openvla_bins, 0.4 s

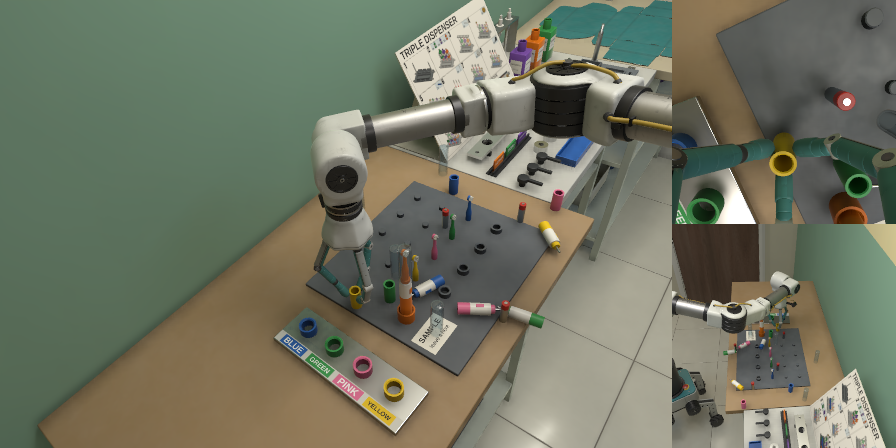R 36 127 914, 11 73 67, 99 -4 -12, 19, tips 0 -16 199, 13 7 199, -15 8 199. Base. Camera 1610, -11 -73 -67

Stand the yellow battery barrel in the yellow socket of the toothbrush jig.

114 131 82 128 128 128 3 128 132 127 121 125 125 134 124 125 128 128 128
